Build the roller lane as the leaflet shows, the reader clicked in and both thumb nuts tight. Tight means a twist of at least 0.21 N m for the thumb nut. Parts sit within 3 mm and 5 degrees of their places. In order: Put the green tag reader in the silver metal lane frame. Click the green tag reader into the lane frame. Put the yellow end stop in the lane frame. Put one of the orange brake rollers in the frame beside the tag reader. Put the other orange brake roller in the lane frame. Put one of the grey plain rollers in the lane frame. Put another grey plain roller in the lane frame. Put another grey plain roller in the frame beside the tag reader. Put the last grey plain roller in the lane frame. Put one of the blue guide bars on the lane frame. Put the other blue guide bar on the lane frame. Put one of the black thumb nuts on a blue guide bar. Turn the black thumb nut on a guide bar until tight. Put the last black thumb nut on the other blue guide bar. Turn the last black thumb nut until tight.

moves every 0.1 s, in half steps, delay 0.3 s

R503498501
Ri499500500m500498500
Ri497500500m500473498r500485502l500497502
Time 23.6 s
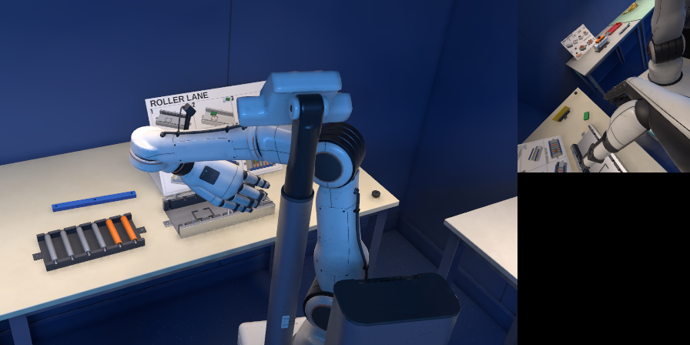C533 R500702556523552582587527459137t521485675i530648677m506649678r482650673l460647646e546637477

R502500499i494500500m501437479r501441491l502469509
Ri493500499m502423446r502416458l509424494
Rm503445439r503430424l510414454
Rm502477457r502469435l506446436
Rm501495484r501494471l501486452
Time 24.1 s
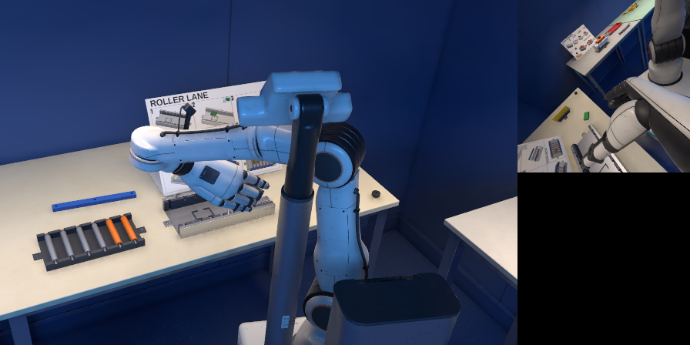C533 R500702557523552582587527459134t521485675i528648677m506631677r482640674l460644647e546637478

Rm500499491r501500497l500501478
Ri500501500m500500493r501500496l501501493
R502500505497492497500t500506501i500496500m500500495l501501495
R500502515490478491500t500511501i500490500
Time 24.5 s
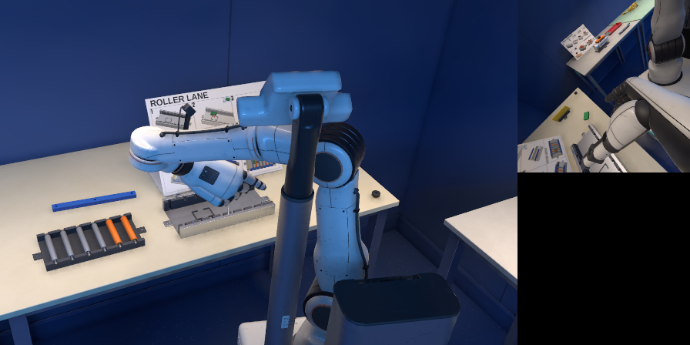C533 R500702556523552582587527459097t521484675i522643678m509562612r485557598l469554593e546637478

R501504522485472487500t500513501i500488500
R499504522485470485500t500513500i500489499
R497504523485468487500t500512500i500488500
R497504523484468488500t499512500i499488500
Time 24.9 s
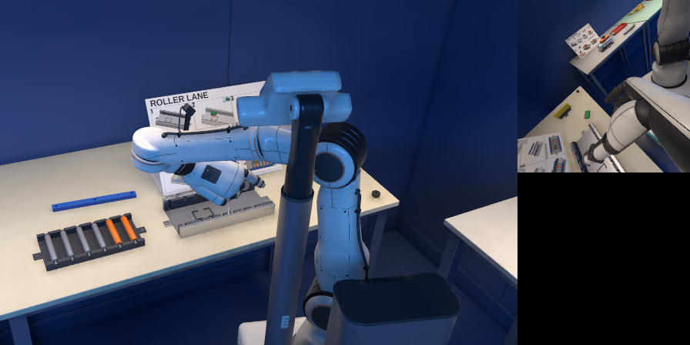C533 R499702558518555582591522465088t522491676i522638678m509562606r486557594l470556585e548637477

R497504523484468488500t500513500i500487500
R497504523485470487500t500512500i500488500
R497502523485470487500t500511500i500488500
R497504523485468487500t500510500i500488500
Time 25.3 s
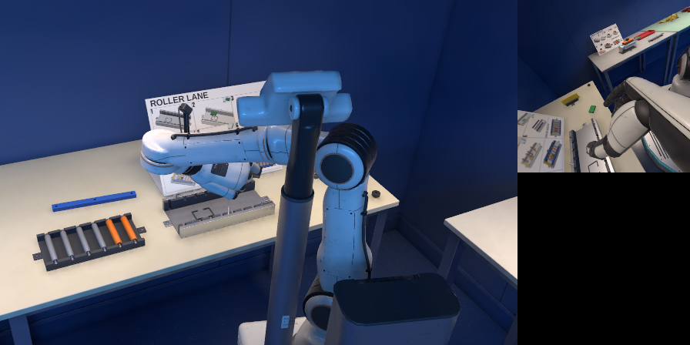C533 R498704563505563577599509486064t521507677i522622678m509562606r486557594l470556585e552636475

R498504525485468487500t500510500i500490500
R498502525485470487500t500510500i500495500
R495502524485470487500t500499500i499500500
R495502524485468487500t501508499i501489498m500500498r500501498l500500499
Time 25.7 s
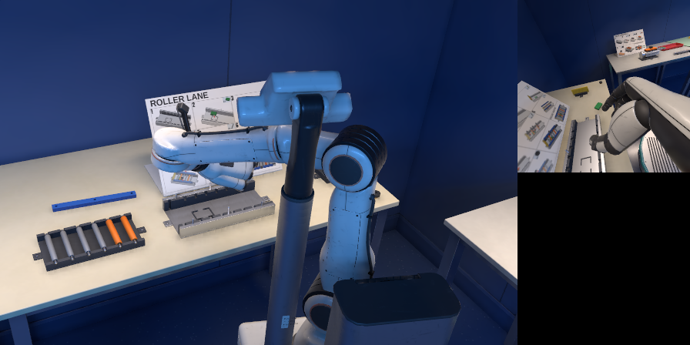C533 R496706568495572569600498509042t521521677i522606678m509562605r486557594l470556585e556636474

R496504526485468487500t500502500i499498500m500501500r499500500l501500500
R496504526485470487500t500505500m500500501
R495504524484470488500t500505500i500497500m500500501r499500500
R496502526484468488500t501516497i502484497m500500496r500500496l500500497
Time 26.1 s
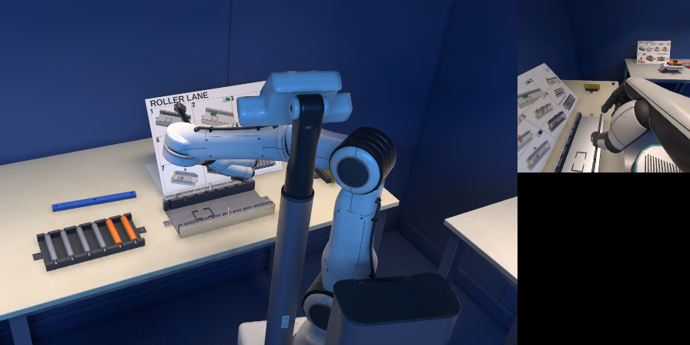C533 R495707573489579560595491530034t521527677i522602678m509562605r486557594l470556585e559636472

R494502527486468489500t500502500i500498500m500501500r501500500l500499500
R494502527486468489500t500496501i499507501m500500502r500500501l500500501
R494504527485468487500t499491502m500500503
R494504525485470487500
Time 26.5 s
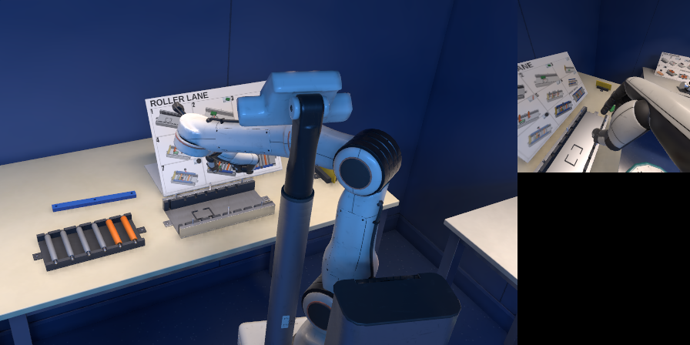C533 R493709578485589544582486556019t522537676i522593677m509561604r485557593l470556584e561636471

R492504526486470489500
R492504526486470489500
R494504525485470487500
R493504527485468487500
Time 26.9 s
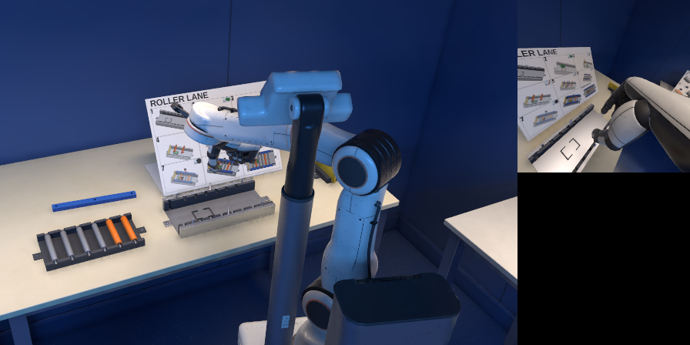C533 R491711583486595529565487575026t521533677i522599678m509562606r486557594l470556585e560636471

R493504527486470489500
R492506526486470489500
R491506524486470489500
R492506526486470489500
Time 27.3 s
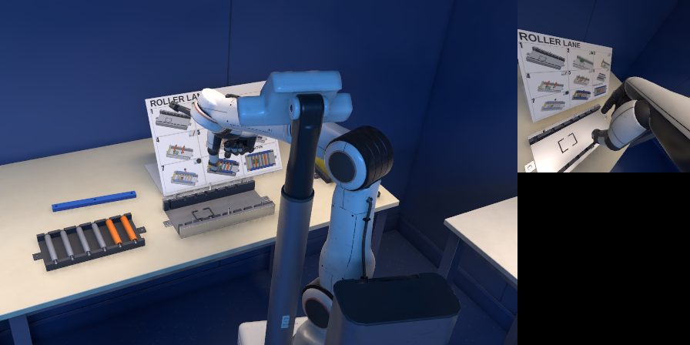C533 R489712589491599515543491590027t521533677i522599678m509562606r486557594l470556585e557636475

R493502518490476491500
R499500507
hold
hold
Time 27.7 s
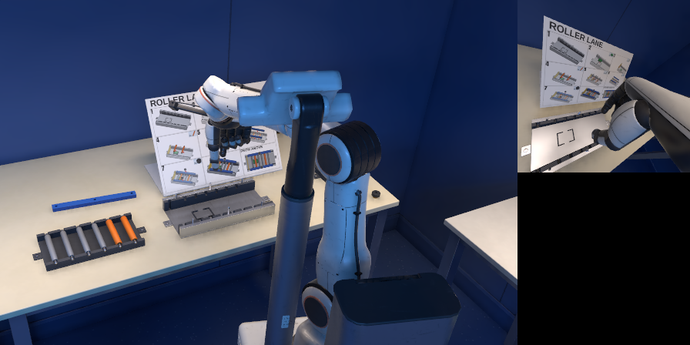C533 R487714594499600502521499598027t521533677i522599678m509562606r486557594l470556585e552637481

hold
hold
hold
R504496498
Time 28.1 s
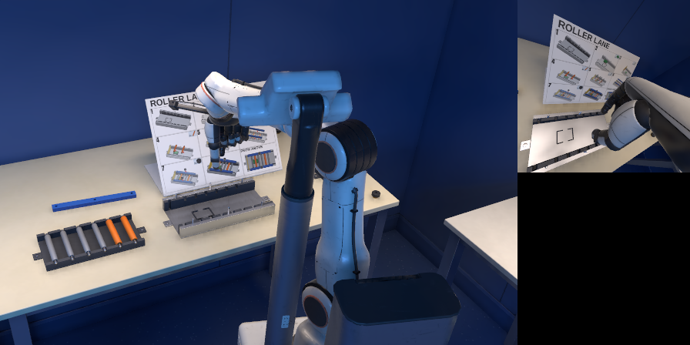C533 R487714594500600500516500599027t521533677i522599678m509562606r486557594l470556585e551637482

hold
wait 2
B500496500
B500487500
B500474500
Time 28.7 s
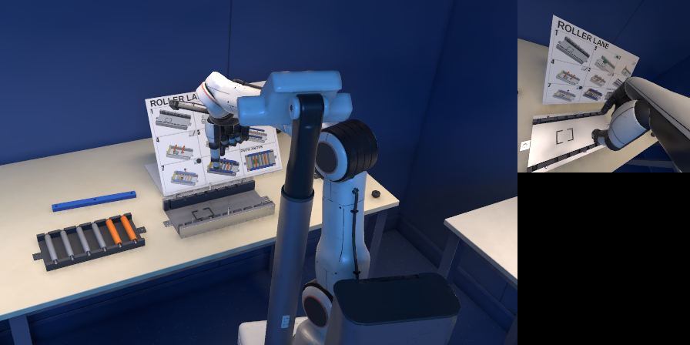C533 R487714594500600500516500599027t521533677i522599678m509562606r486557594l470556585e551637482

B500462500
B500451500
B500444499
B499440499
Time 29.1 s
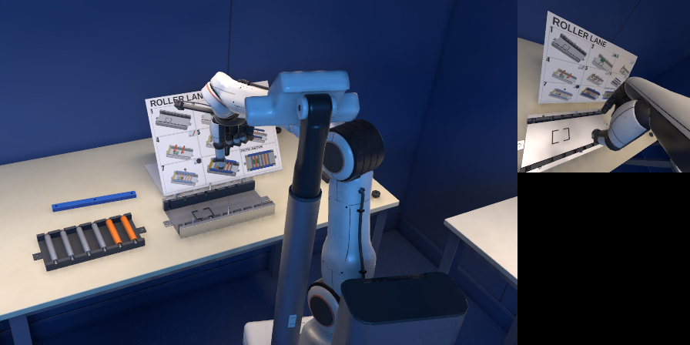C533 R492714595501600500516500599027t521533677i522599678m509562606r486557594l470556585e557637483

B499439500
B500440500
B500443500
B500450499
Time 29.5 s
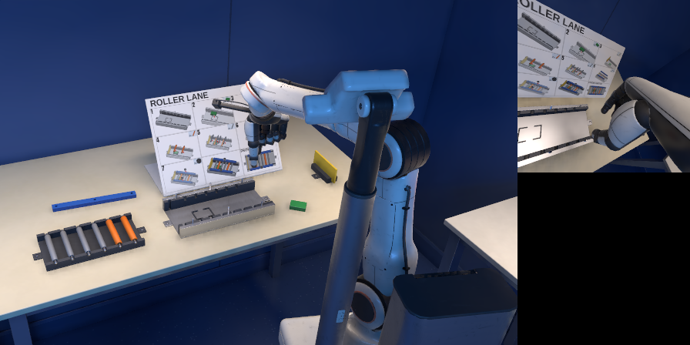C533 R513714600500600500517500599027t521533677i522599678m509562606r486557594l470556585e580637487

B500460499
B500473500
B500485500
hold
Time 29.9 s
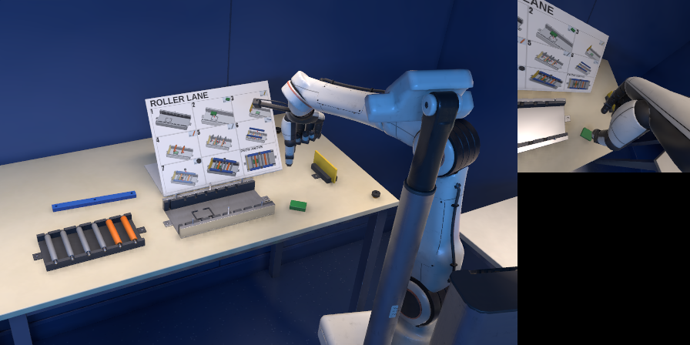C533 R541714605500600500517500599027t521533677i522599678m509562606r486557594l470556585e605637492

hold
hold
hold
hold
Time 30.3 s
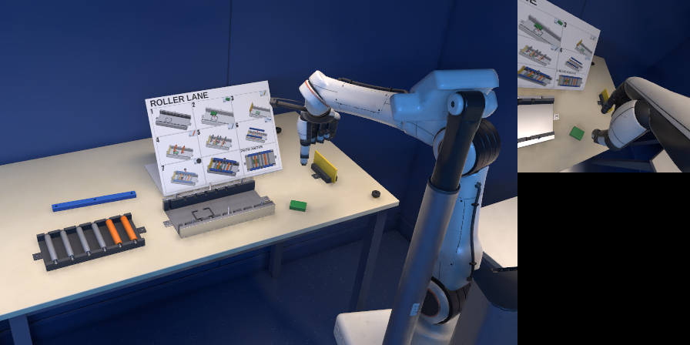C533 R549714606500600500517500599027t521533677i522599678m509562606r486557594l470556585e612637493

R502502499
R502510499e500512500
R502524499e500526500
R504536498e500538500
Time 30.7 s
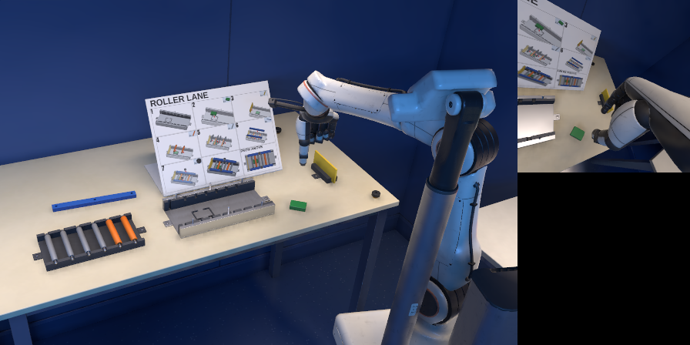C533 R548714606500600500517500599027t521533677i522599678m509562606r486557594l470556585e612637493

R502544499e500540500
R502548499e500542500
R502546499e500542500
R504540498e500542500
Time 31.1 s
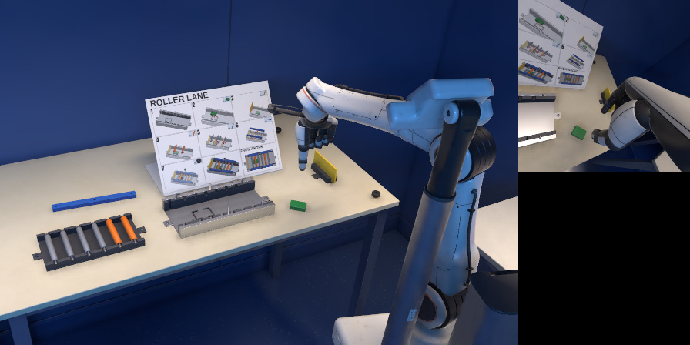C533 R548718606500600500517500599027t521533677i522599678m509562606r486557594l470556585e612642493

R502538499e502540499
R502538499e500540500
R502538499e500540500
R502538499e500542500
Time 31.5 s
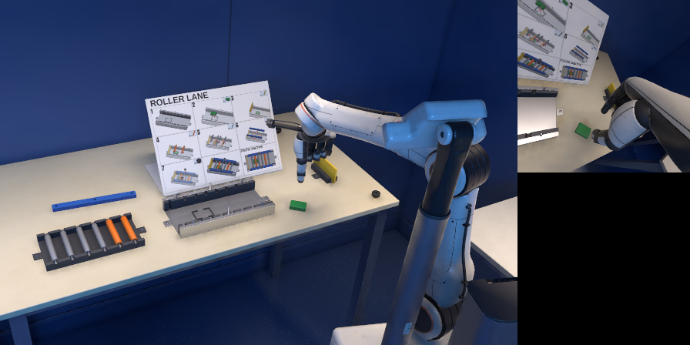C533 R548729606500600500517500599027t521533677i522599678m509562606r486557594l470556585e612651493

R502538499e500542500
R502538499e502540499
R504538498e502540499
R504538498e502540499
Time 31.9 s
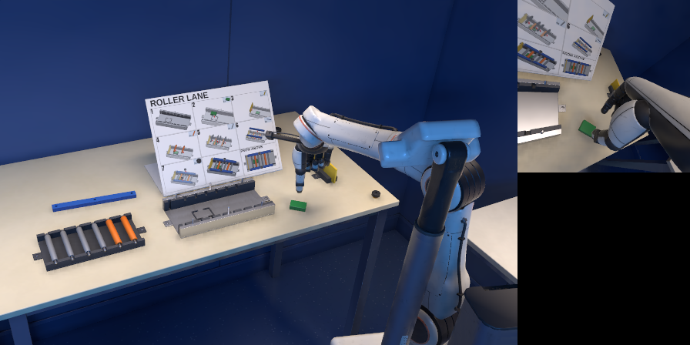C533 R548739606500600500517500599027t521533677i522599678m509562606r486557594l470556585e612660493

R502536499e500542500
R502524499e502540499
R501510497e502524499
hold
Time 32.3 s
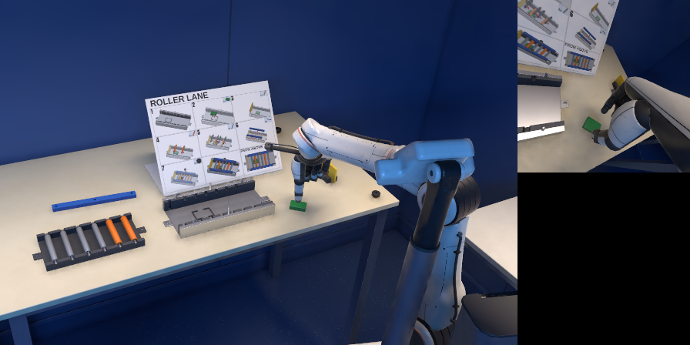C533 R548748606500600500517500599027t521533677i522599678m509562606r486557594l470556585e612669493

hold
hold
hold
R502502499
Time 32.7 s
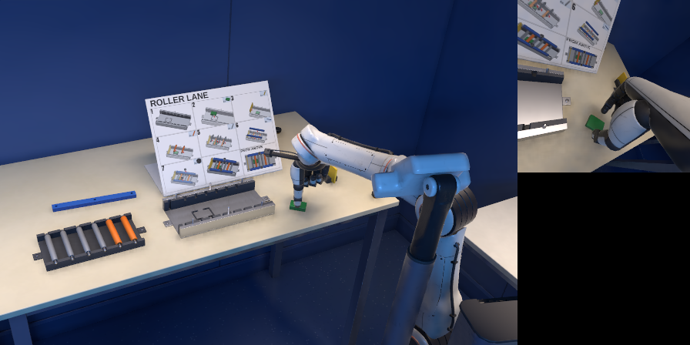C533 R548751606500600500517500599027t521533677i522599678m509562606r486557594l470556585e612675493

R504514500
R507528501501498502500
R504532500
R504528498
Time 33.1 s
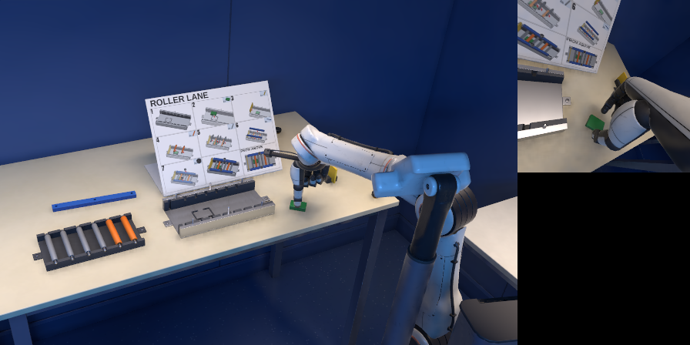C533 R548752606500600500517500599027t521533677i522599678m509562606r486557594l470556585e612675493

R502516499
hold
hold
Rt500507500i500496500
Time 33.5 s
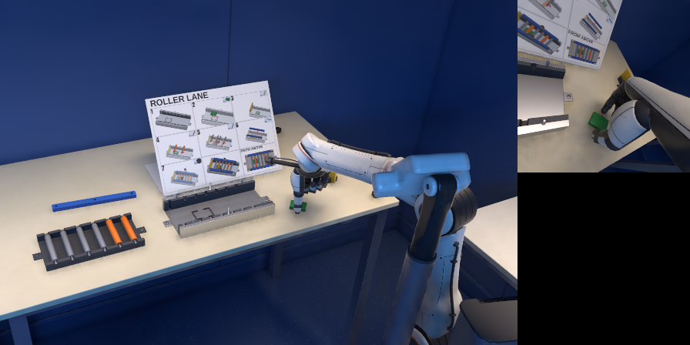C533 R549757606500600500516500599027t521533677i522599678m509562606r486557594l470556585e612675493

hold
Rt500507500i500495500
Rt500507500i499495500
Ri499495500
Rt500507499i500495500
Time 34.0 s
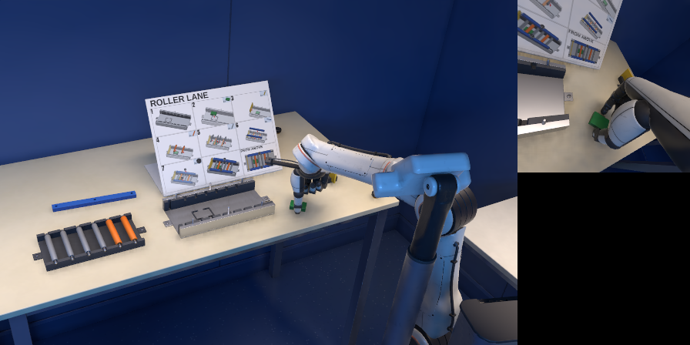C533 R549758606499600500516500599021t521537677i522597678m509562605r486557594l470556585e612675493

Rt500502499i500497500
Rt501506498i501494498m500500499r500500499l501500499
Rt501511497i501490497m500500496r500500496l501500496
Rt501515496i502487496m500499495
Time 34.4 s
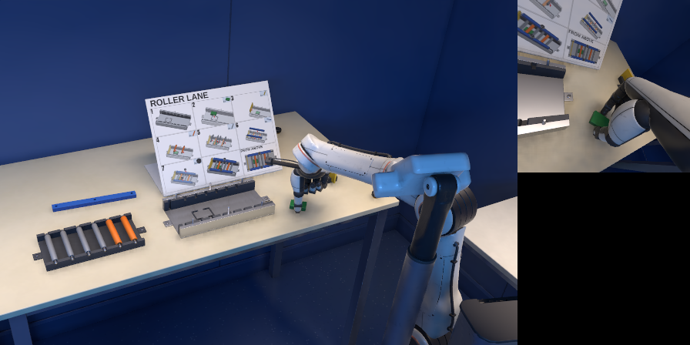C533 R549758607499600500516500599015t521541677i521593679m509562605r486557594l470556585e612675493

Rt501514497m500500495r500500496l501501496
Rm500500495r500500496l501501496
Rm500500495r500501496
Rm500500496r500501496l500501497
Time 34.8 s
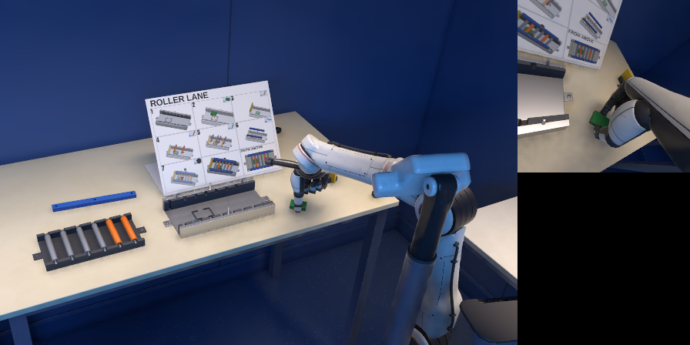C533 R549758607499600501516499599014t521542676i521592678m509561601r486557590l470556581e612675493

Rm500500496r500501496l500501497
R501500497m500500496r500501496l500501497
R501494497m500500496r500501496l500501497
R502476499m500501496l500501497
